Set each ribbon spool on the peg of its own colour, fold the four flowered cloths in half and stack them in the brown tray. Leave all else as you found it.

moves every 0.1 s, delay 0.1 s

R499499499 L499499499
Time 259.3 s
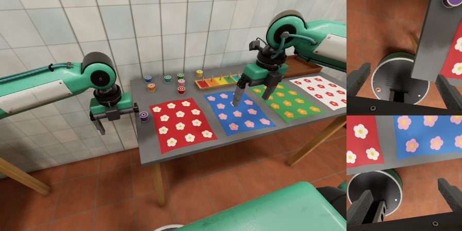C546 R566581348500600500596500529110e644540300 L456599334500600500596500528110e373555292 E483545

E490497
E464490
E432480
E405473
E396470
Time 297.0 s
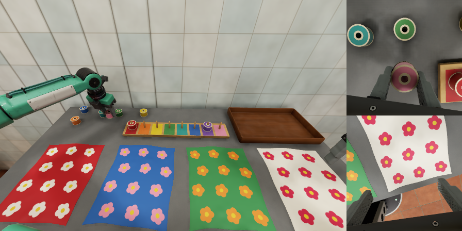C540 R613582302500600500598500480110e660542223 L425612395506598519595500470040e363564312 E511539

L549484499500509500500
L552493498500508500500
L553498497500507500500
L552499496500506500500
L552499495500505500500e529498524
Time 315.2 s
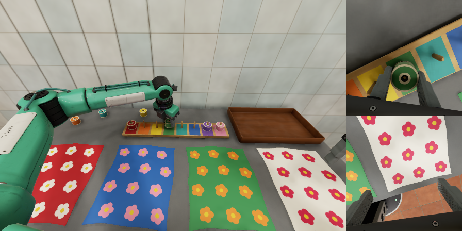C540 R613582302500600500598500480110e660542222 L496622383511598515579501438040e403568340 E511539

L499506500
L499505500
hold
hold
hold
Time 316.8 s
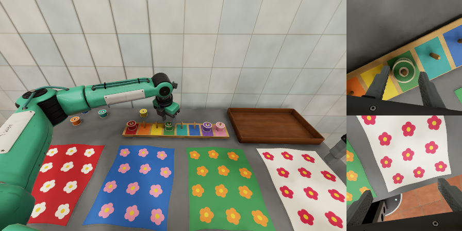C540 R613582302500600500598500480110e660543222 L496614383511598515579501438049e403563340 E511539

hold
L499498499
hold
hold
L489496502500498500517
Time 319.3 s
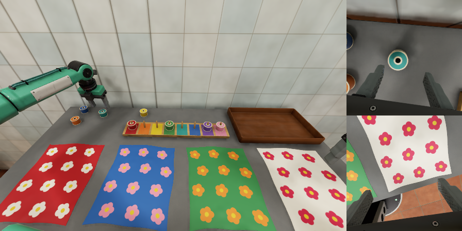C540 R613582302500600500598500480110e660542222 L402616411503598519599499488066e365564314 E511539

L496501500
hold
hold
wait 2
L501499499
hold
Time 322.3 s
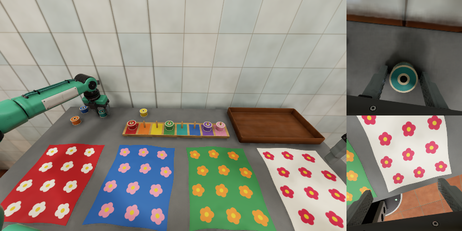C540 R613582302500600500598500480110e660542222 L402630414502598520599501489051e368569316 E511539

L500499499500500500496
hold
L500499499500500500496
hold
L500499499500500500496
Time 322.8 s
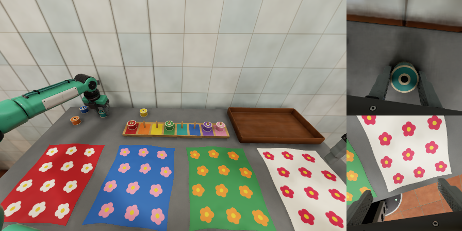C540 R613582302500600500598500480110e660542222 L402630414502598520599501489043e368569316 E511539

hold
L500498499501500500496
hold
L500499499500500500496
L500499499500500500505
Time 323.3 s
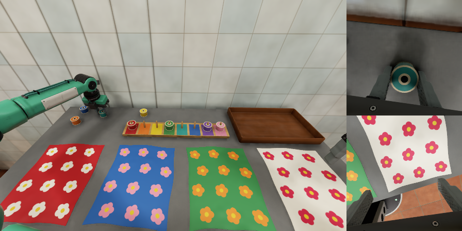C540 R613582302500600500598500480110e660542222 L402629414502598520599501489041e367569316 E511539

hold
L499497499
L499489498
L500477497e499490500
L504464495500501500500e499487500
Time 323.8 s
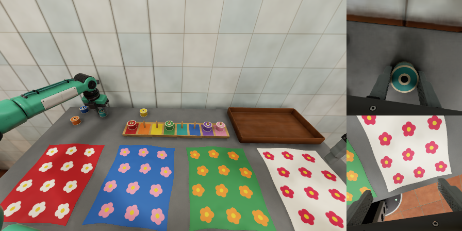C540 R613582302500600500598500480110e660542222 L402625414502598520599501489041e367568315 E511539

L510457493499503500500e500485501
L523462493499507500500
L537472493500510500500
L547484492500511500500
L549492490500510500500
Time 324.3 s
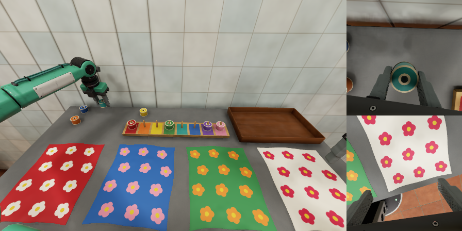C540 R613581302500600500598500480110e660542222 L416608410504598520597501476041e369562318 E511539

L550497488500509500500
L550499487500508500500e515498515
L549499486500507500500e516497514
L549499486500506500500e518498515
L548499486500505500500
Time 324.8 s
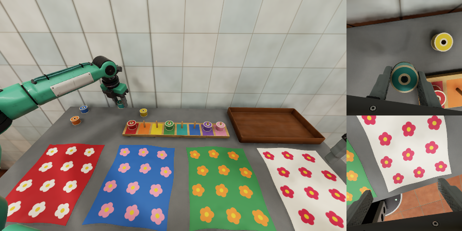C540 R613582302500600500598500480110e660542222 L443608404506598519593502462041e376562325 E511539

L549499485500505499500
L549499484500505499500
L548499484500505500500
L548499485500505500500e526498518
L549499484500505500500e528498517
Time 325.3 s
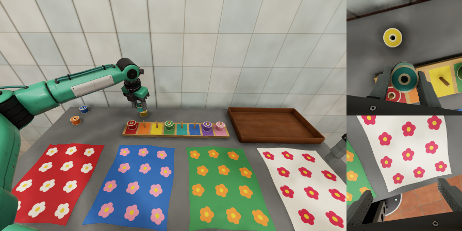C540 R613582302500600500598500480110e660542222 L469608396507598518589502454041e388562333 E511539

L549499484500505500500e530498516
L547499485500506500500e530498515
L548499485500506499500
L547500484500506499500
L547502485500506500500
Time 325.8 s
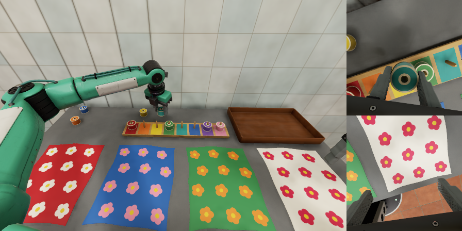C540 R613582302500600500598500480110e660542222 L495608387509598517584502445041e404561341 E511539

L545503486500507500500
L537505488500506500500
L526506491500504500500e522500506
L512504495500502499500e512499503
Le504501501
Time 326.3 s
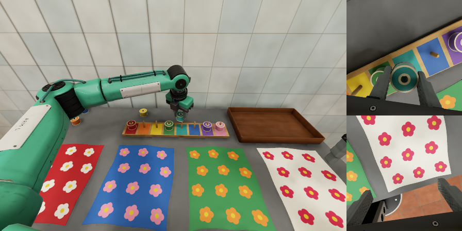C540 R613582302500600500598500480110e660542222 L511611382510598516579502438041e417562345 E511539

hold
L499499500
hold
hold
hold
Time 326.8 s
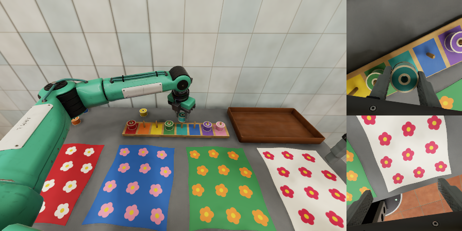C540 R613582302500600500598500480110e660542222 L512611382511598516578502438041e417562345 E511539

L498499499
hold
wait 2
L498500500
L498501500
L498503499
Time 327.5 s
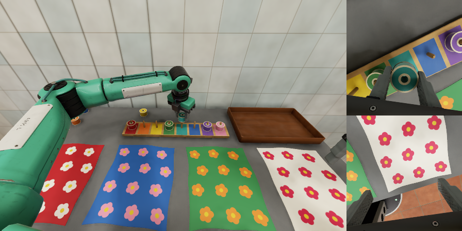C540 R613582302500600500598500480110e660542222 L511611383511598516578502438041e417562345 E511539

L499505499
L499506499
L499507499
L499508499
L499509499
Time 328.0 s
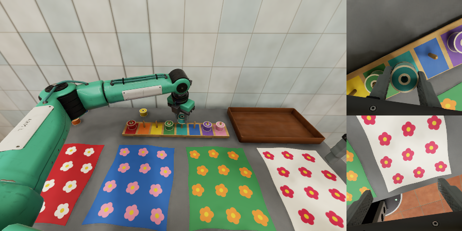C540 R613582302500600500598500480110e660542222 L511615383511598516578502438041e417564344 E511539

L499509499
L499510499
L499510499
L499510499
L499509499
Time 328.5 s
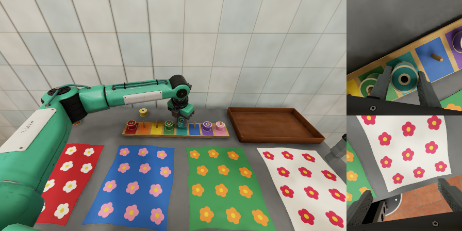C540 R613582302500600500598500480110e660542222 L511620382511598516578502438041e417567344 E511539

L499508499
L499506499
L499505499
hold
hold
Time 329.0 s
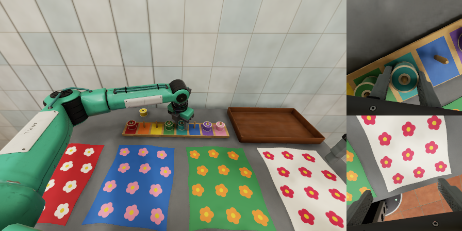C540 R613582302500600500598500480110e660542222 L511624382511598516578502438041e417569344 E511539

hold
L499499500500500500510
L499499500500500500508
hold
hold
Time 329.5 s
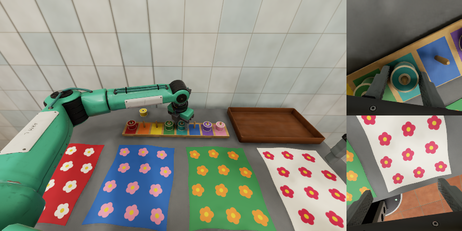C540 R613582302500600500598500480110e660542222 L511624383510598516578502438049e417569344 E511539

L499496499
L499490499
L499483499
L499477499e501486501
L499474500
L499475500
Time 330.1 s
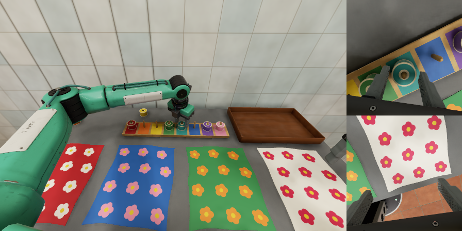C540 R613582302500600500598500480110e660542222 L512617382511598516578502438049e417564344 E511539

L499481500
L499490499
L499497499
hold
hold
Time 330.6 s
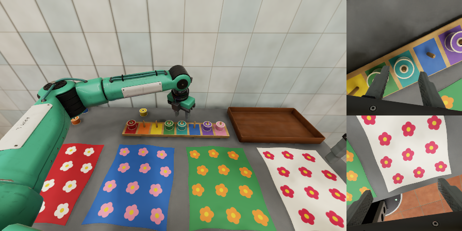C540 R613582302500600500598500480110e660542222 L512610382511598516578502438049e417562345 E511539

hold
L490496504500499500517
L480493510500498500500
L468492517500496500500
L460493520500494500500
L456496522500492500500e475498492
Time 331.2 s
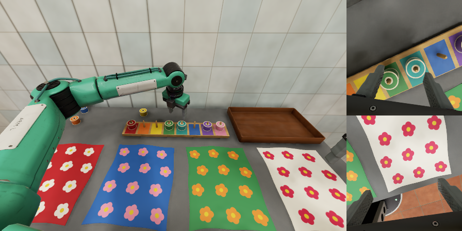C540 R613582302500600500598500480110e660542222 L502608388510598516581502441066e409561342 E511539

L456499523500489500500e476497491
L456500523500487499500
L456501522500486499500
L456502523501487500500
L455504523501488500500
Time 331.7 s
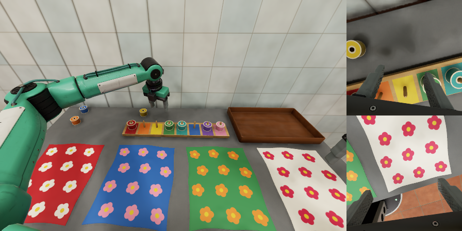C540 R613582302500600500598500480110e660542222 L477608402507598518593501462066e397562338 E511539

L457509522500490500500
L460513521500493500500e488503494
L468515516500496500500
L477512511
L488506505501499500500
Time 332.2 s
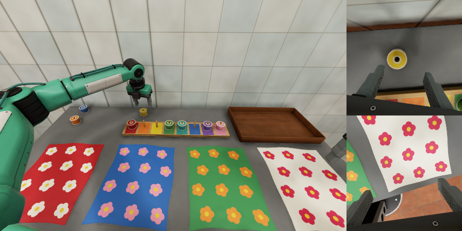C540 R613581302500600500598500480110e660542222 L460614411505598519596500473066e391563334 E511539

hold
hold
hold
L501504500
L502509501
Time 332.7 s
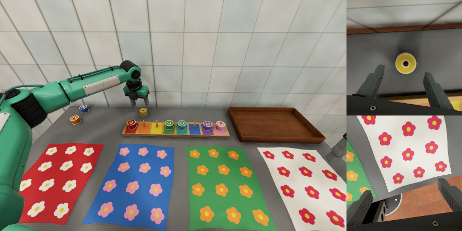C540 R613581302500600500598500480110e660542222 L458615413505598520596500473066e390564334 E511539

L502514502499500500500
L502517503
L502519503
L501520502
L500515502
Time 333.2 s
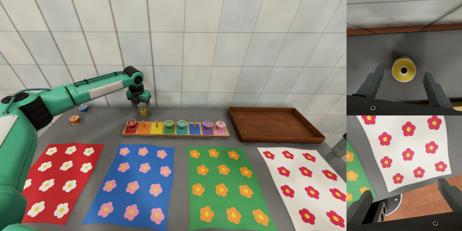C540 R613581302500600500598500480110e660542222 L459625414505598518596500474066e393568335 E511539

L500511501
L500505500
L500501500
hold
L500499499500500500496
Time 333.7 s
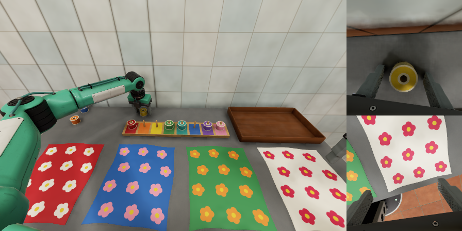C540 R613581302500600500598500480110e660542222 L459628415505598519596500474066e394570336 E511539

L499499499
L499499499500500499496
hold
L500499499500500500496
hold
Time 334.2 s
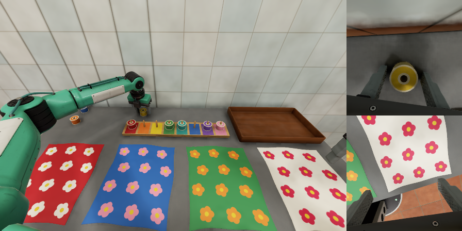C540 R613581302500600500598500480110e660542222 L460628415505598518596500474054e393570336 E511539

L500499499501500500496
L499499499
L499499499500500500496
hold
L500499499500500500496
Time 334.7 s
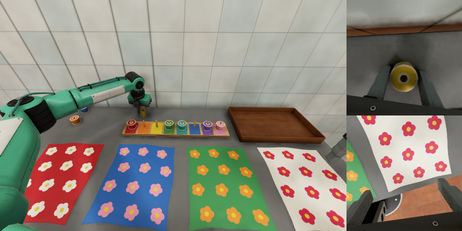C540 R613581302500600500598500480110e660542222 L459628415505598519596500474042e393570335 E511539

hold
L499499499500500500496
hold
L499499500500500500496
hold
L500499499500500500496
L500499499500500500505
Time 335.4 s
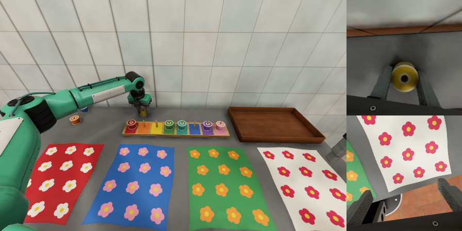C540 R613581302500600500598500480110e660542222 L459628415505598519596500474040e393570335 E511539

hold
hold
L499490499
L500479498e500490500
L500467495e499485500
L502461490500501500500e498483500
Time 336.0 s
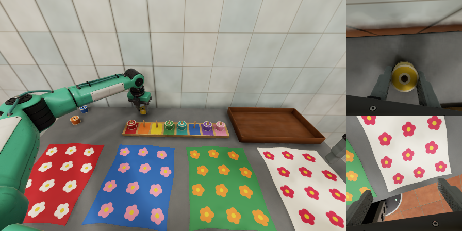C540 R613583302500600500598500480110e660543222 L460622414505598519596500473040e393568335 E511539

Re499499502 L509465482500503500500e496486499
L518471475500506500500e497488499
L523481471500510500500
L522488471499512500500
L516495477499513500500
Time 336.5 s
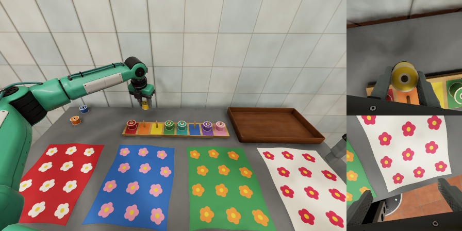C540 R613582302500600500598500480110e660542222 L468608402507598518592501461040e391561334 E511539

L512498482500514500500
L509500485500514500500
L510500484500514500500
L515501477500512500500
L519504471500510500500
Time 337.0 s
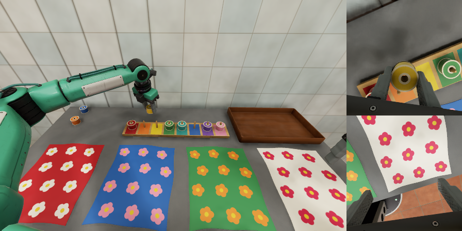C540 R613582302500600500598500480110e660542222 L475608392511598516579501439040e390562334 E511539

L517506473499506500500
L513506479499503500500
L507504488
L502501496500501500500
Le501496501
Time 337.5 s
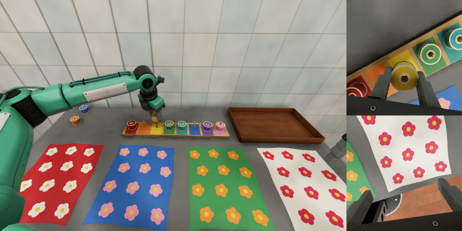C540 R613582302500600500598500480110e660542222 L481611383511598515575501434040e391564334 E511539

hold
hold
L499500498
L498501498
L498503499
